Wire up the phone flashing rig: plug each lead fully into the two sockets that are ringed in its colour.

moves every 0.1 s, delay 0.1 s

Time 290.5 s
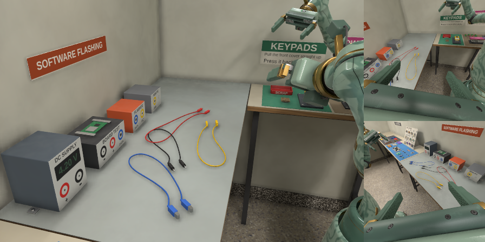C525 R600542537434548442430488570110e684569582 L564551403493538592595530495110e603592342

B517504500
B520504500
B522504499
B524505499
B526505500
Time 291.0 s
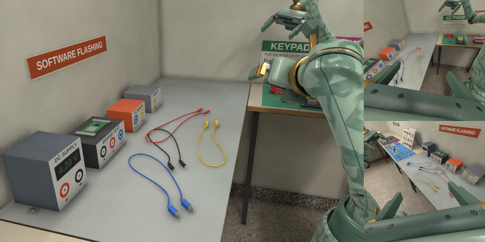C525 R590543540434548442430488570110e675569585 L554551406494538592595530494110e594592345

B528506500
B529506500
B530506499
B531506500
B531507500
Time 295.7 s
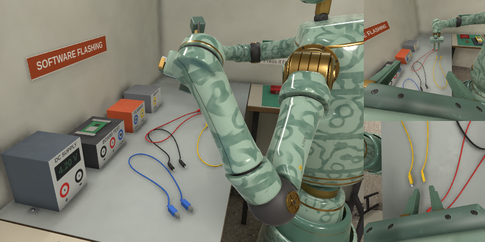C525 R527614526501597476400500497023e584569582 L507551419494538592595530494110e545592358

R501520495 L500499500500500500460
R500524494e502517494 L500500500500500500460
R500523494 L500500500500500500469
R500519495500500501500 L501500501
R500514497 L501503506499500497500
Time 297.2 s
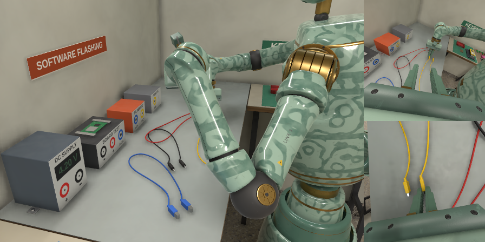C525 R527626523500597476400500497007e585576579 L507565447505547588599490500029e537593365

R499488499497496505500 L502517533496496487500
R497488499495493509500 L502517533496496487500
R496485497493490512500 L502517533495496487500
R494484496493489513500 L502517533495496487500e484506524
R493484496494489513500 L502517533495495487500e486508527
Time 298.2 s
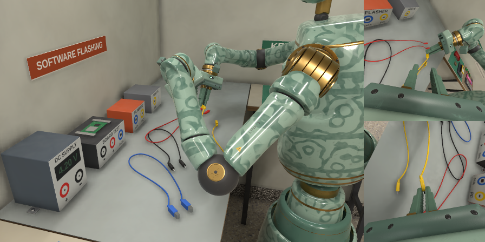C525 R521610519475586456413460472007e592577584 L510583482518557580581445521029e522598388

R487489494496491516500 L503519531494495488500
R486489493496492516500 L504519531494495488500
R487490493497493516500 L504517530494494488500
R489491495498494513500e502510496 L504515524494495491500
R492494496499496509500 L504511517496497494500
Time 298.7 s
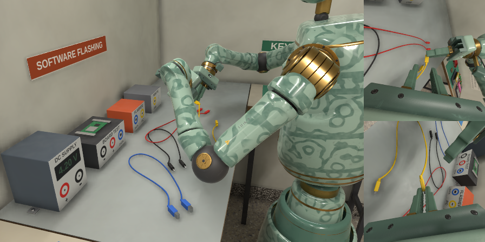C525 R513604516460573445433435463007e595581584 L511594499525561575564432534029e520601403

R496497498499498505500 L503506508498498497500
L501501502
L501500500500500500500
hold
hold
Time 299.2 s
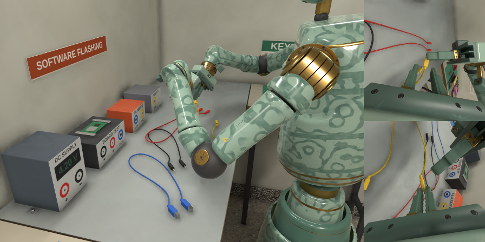C525 R511603515456568442441429461007e595583583 L512597504526563573559429539029e520601408

L502501503
L504504507501501500500
L506507512
L507509514
L506508512
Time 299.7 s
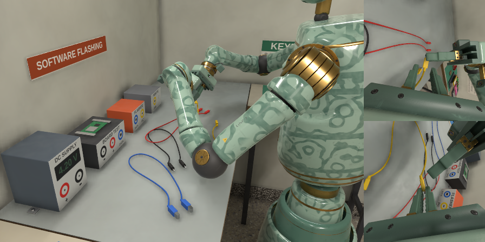C525 R511603515456569442441429461007e595583583 L514599507527562574559429538029e520603410

L504507508e505506508
L503504505
hold
L501500501
L500500500500500501471
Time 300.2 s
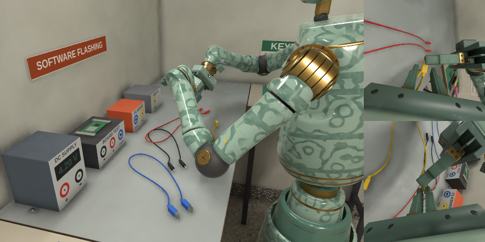C525 R511603515456569442441429461007e595583583 L516602511527562574559429538029e522605413

hold
hold
hold
R500499499500500500513
hold
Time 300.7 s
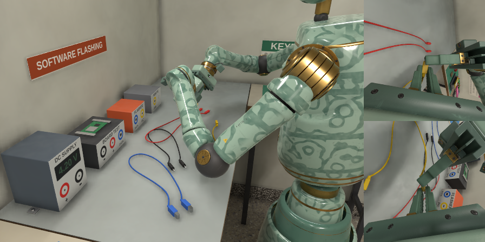C525 R511603515456569442441429461007e595583583 L516602511527562574560429538012e522605413

hold
R501500500
R502499501
R504494504
R507489509
R511483514 L496499499498498501500
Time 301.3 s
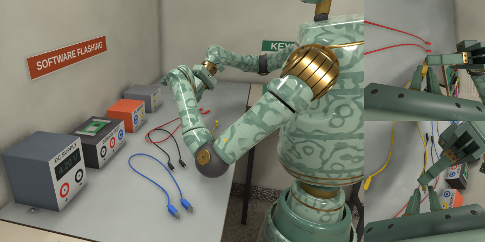C525 R512602515456569442441429461020e596582584 L515602511527562574560429538012e522605413

R515479517 L490500499495496503500
R516476519 L483503501491493505500
R515477518 L478507504489490506500
R509486511 L475509506488488507500
L476509506488488508500e482477508
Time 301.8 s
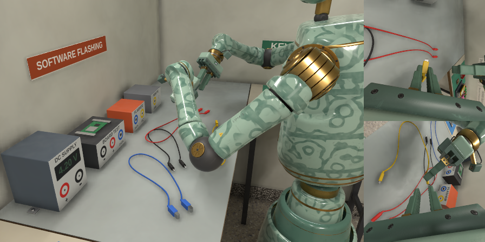C525 R519591524456568442441429462020e603576590 L509604512516572568560438551012e518600415

R500499500 L476509505488488508500e480473507
L475509505488488508500e482474510
L476509506489489508500e485476513
L477508506489489508500e487475515
L477509505489488509500e489475517
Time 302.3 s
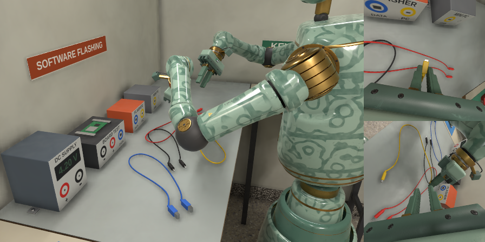C525 R519590525456569442441429461020e603576591 L496609516492586551553460575012e509587421

L476509504490487509500e491477518
L477509504490488509500e494479520
L477509504490488509500e495476522
L478508504490488510500e496474524
L478508503491489510500e498476524
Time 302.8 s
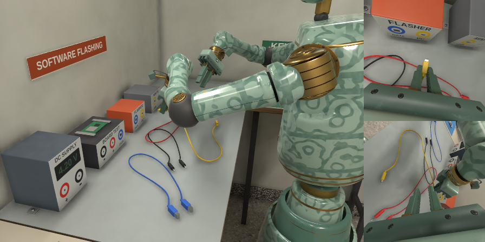C525 R519590525456569442441429461020e603575591 L483615519469591529539485591012e504575431

L482507502493491508500e500482521
L488504501495493505500e501488515
L495502500498496503500e501494508
L499500500
hold
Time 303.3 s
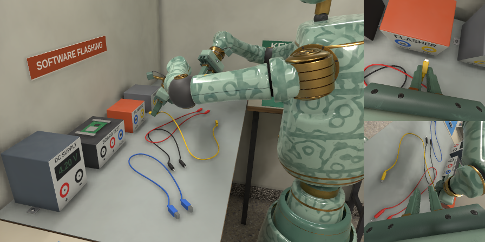C525 R519590525456569442441429461020e603576591 L475619520455588512526500597012e504566441

hold
hold
hold
L501499499
hold
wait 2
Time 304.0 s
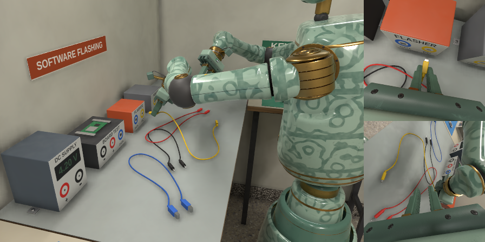C525 R519590525456569442441429461020e603575591 L475619520455588513526500597012e504566440

L499500500
L496501501
L493502502499501500500e500495504
L491503503e500493505
L492501503e501496504
L494501502e501497502
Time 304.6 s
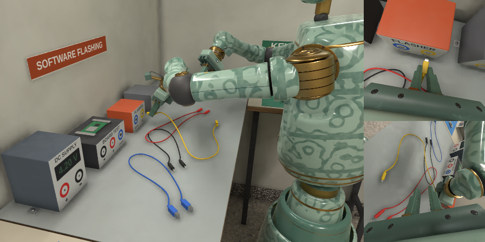C525 R519590525456569442441429461020e603576591 L473620521455588512527501596012e504565442

L495499501e500495501
L496499501e499494501
L496499501e500495501
L496499501e500495502
L494498501e500495502
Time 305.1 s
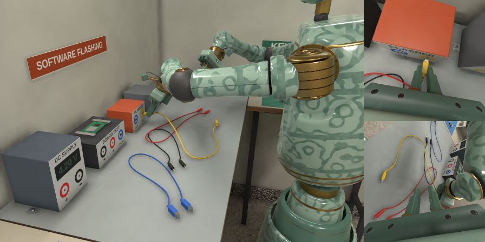C525 R519590525456569442441429461020e603576591 L470621522455589512527500596012e504563443

L493499501501500502500e500495501
L493499501
hold
hold
hold
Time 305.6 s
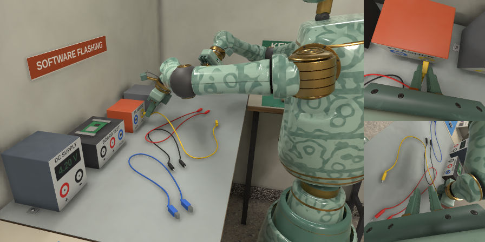C525 R520590525456568442441429461020e603575590 L469621522456589512527500596012e505561444

L492499501
L490499501501501503500
L489499502e499496502
L488500502501500503500e500494503
hold
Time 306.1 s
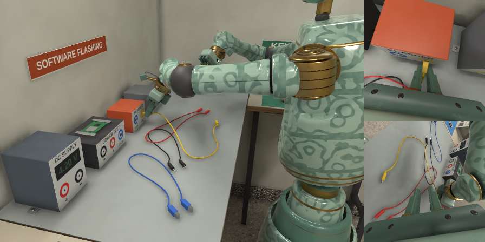C525 R520590525456568442441429461020e603575591 L468621522455588513528500596012e504560444

L491499501501500503500
hold
hold
L493499501
L494500501e499496500
L493500501e499495502
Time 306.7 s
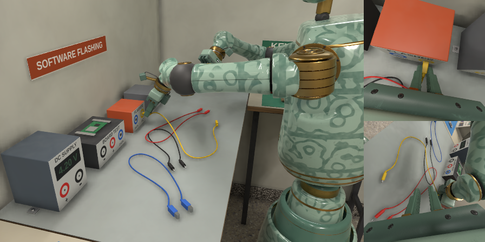C525 R520590525456568442441429461020e603575591 L468621522455588513527500596012e504559445

L491500502e500496503
L489499502
L488499502
hold
L489500502501500503500
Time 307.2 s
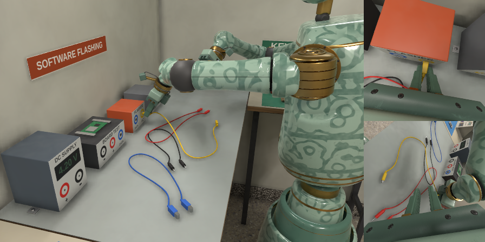C525 R520590525456568442441429461020e603576591 L468621522455589512527500596012e504557445

L492499501501500502500
L496499500
L499498500500500501500
L500498499
L501498499
hold
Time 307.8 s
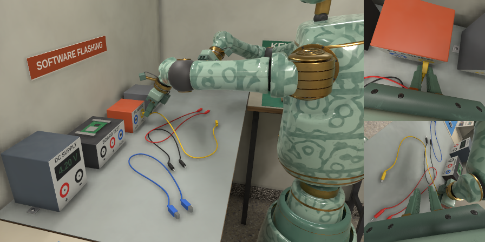C525 R519590525456569442441429461020e603576591 L468621522456589512527501596012e504556445

hold
L497499501501500502500
L494500501501500503500
L491500502501500503500
L488501503
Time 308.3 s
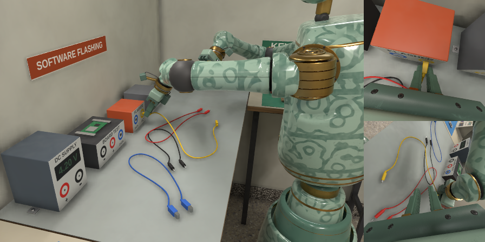C525 R520590525456568442441429461020e603575591 L468621522454588513527500596012e504557445

L486501503501500503500
L484501503
hold
L485500503
L491500502501500502500
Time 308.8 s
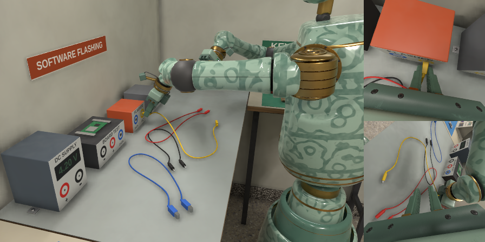C525 R520590525456568442441429461020e603576591 L468621522455588512527500596012e504557446

L497499500500500501500
L500499500
L501499499501500501500
L502499499
L501499500500500500500
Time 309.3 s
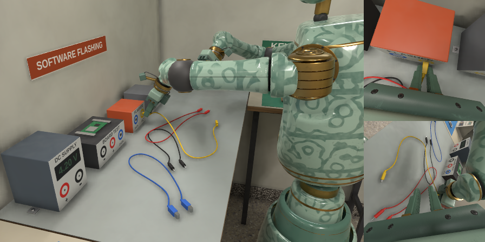C525 R519590525456569442441429462020e603576591 L468621522455588513527500596012e504557445

hold
hold
L499499500
L498499500
L497499500500500501500
R500500500
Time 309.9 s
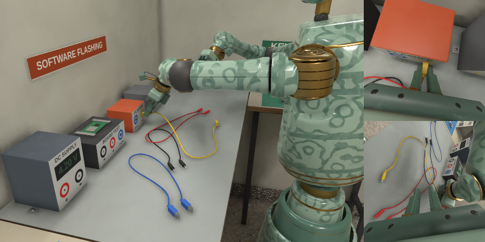C525 R519590525456569442441429461020e603576591 L468621522455589512527500596012e504557445

L499499500
L500499500500500500514
L501499500
hold
L501499499
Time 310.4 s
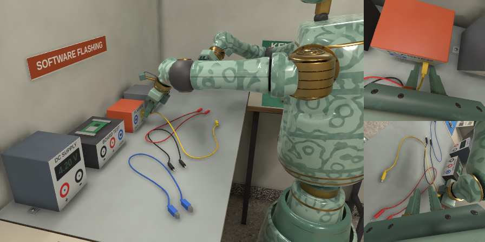C525 R519590525456569442441429461020e603576591 L468621522455589512527501596026e504556445

L501498499
L503494499
L506489498
L510480497
L513475496
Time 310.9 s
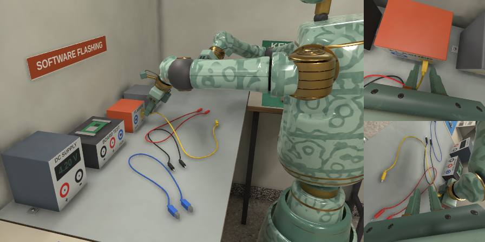C525 R519590525456569442441429461020e603576591 L469618522455588512527501596026e503555444

L510482497
L504493499
hold
hold
R502495501500502499513
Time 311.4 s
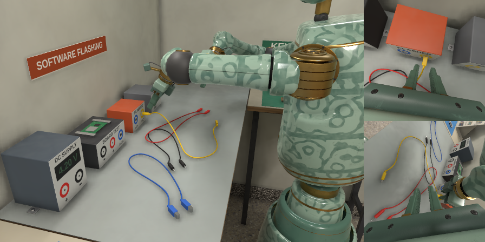C525 R519590525456569442441429462020e603576591 L473611521455588512527501596026e502550442

R504491503499504498500 L501498499500501500500
R507488506497506496500 L504493500499504499500
R511487508495507495500 L508487500497507498500
R513488510495508495500 L518484500495511497500
R514489512495509494500 L528483499494515496500
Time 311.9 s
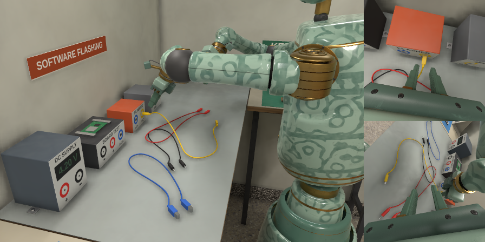C525 R522586528455569443434431469033e606574592 L474609521457589513533502594026e502548442

R514489513496509494500 L534487499493518496500
R514490512496508495500 L536491500493518495500
R515491512495508495500 L538494500494518495500
R515491513495508495500 L539497500495518495500
R515491513495509494500 L538499499495518496500
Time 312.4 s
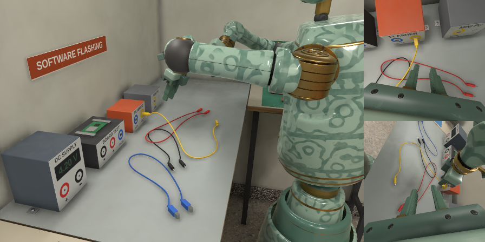C525 R529580535453568444424436487033e615571596 L492603521468594515561509579026e502542441

R514492513495509494500 L538500499495518496500
R515493513495508495500 L538502500495519495500
R515492513495508495500 L538503500496519495500
R515492513495508495500 L538505500497519496500
R515493513495508495500 L538506500497519496500
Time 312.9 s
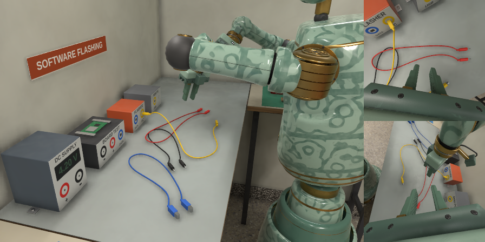C525 R537576542450568446417444506033e625568598 L512603520481597516585508552026e503540442

R515493513495509495500 L537509500498518496500
R515493513495509495500 L536511500498519496500
R515493513495508495500 L534515500498519496500
R514493512495508495500 L530518501499518496500
R512495510496507496500 L521519501500515497500
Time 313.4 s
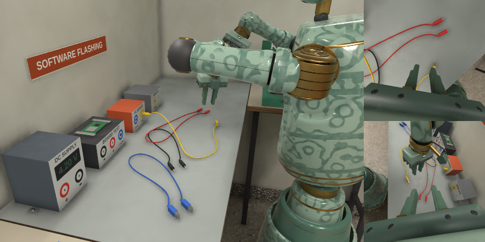C525 R545572549448568448415453524033e637563599 L531608520493598517598504519026e504543446

R509496507497504497500 L511516500500511498500
R504498504498502498500 L504509500
R501499501 L501503500500501499500
hold
hold
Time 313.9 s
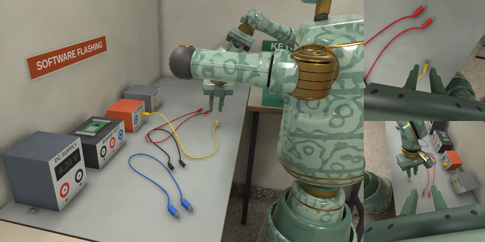C525 R549570553447567448415459533033e642560599 L538615520499598517600500503026e504548447

hold
hold
L502505500500501500500
L504512500
R500500499499502499500 L505519501500502500500
R499501498497505497500 L504523502
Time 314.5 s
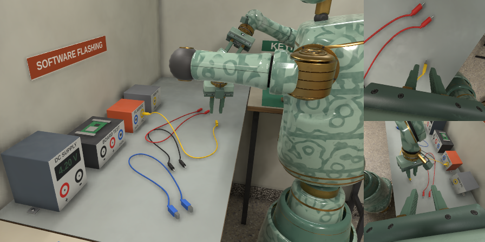C525 R549570553447568448415459533033e642560599 L538617520500598517600500502026e505550448

R498502496495508495500 L503522503
R497502494493511494500 L501518503
R497502494492512494500 L500513502
R497502494492511494500 L500509501
R497502494492511494500 L500505500
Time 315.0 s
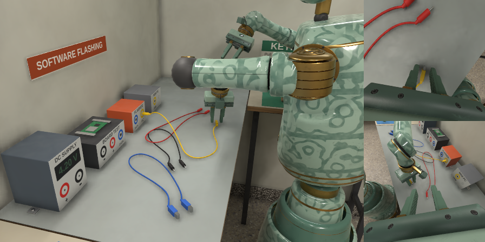C525 R547572551445567450418471550033e641561599 L539628522500598517600500501026e506556450

R497502495493512494500 L500502500500500500474
R497503495493512494500
R497503495492511494500 L501499500
R496503495491511494500 L501495500
R496502495492511494500 L500491500
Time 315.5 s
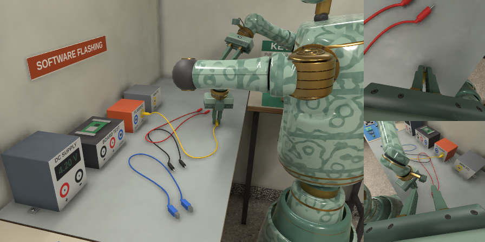C525 R546573548443567452429488569033e640563599 L539629522500599517600499501008e506557450

R497502495492511495500 L500484500
R497502495492512495500 L501480500
R497503495492512494500 L501483500501497499500
R496503495491511494500 L500487501504494498500
R496503495491511495500 L499487502506490496500
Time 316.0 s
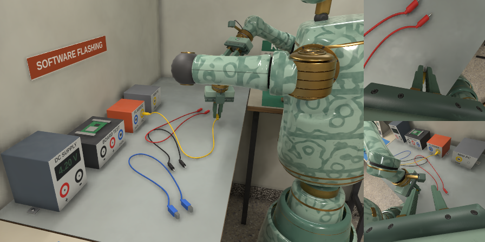C525 R544575546440566455445507583033e637566599 L540622522500598518600499503008e506553449

R496502496492511495500 L497484503507487495500
R496502496492511495500 L497482505508485494500
R496503495491511495500 L495482506508485493500
R496504495491512495500 L494483507508486493500
R496503496491512495500 L494484507508486492500
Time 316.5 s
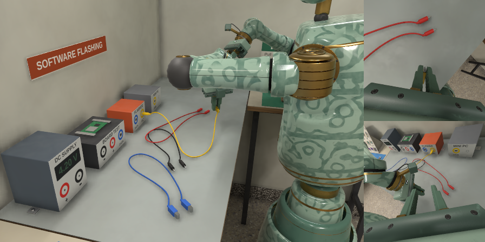C525 R541577543437565457465526590033e635569598 L538613525504595531596488525008e503554443

R496503496491511495500 L493484507508486492500
R496503496491511495500 L493484507507486492500
R496503496491511495500 L493485508507486491500
R496503497491511495500 L493485508507487491500
R496503497491511495500 L492485508507487490500
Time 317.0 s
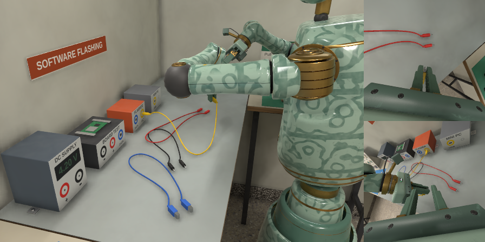C525 R539579541435564460488543589033e632572597 L534605529508589545583469547008e501558437

R496503496491511495500 L491484508507487490500
R496504496491511496500 L491485508507487490500
R496504496490511496500 L491485508507487489500
R496503497490511496500 L491485509507488489500
R495503498490511496500 L491485509507488489500
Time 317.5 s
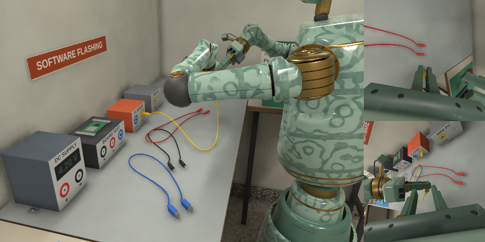C525 R536581539432563463510559580033e629577595 L529597533512581557561448560008e501563433

R495504498490510496500 L491486509507488488500
R496503498491510496500 L491486508506489488500
R497502498493509496500 L493489506505492490500
R498502498495506497500 L495492505504494493500
R499501499497503499500
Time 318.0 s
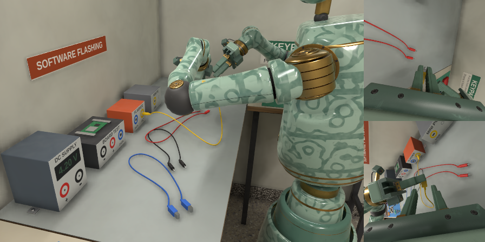C525 R534583538430563465529569566033e626581594 L524589538516571568536431563008e502569431

L500498501501499499500
hold
hold
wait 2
R496502497
R492505495501499501500
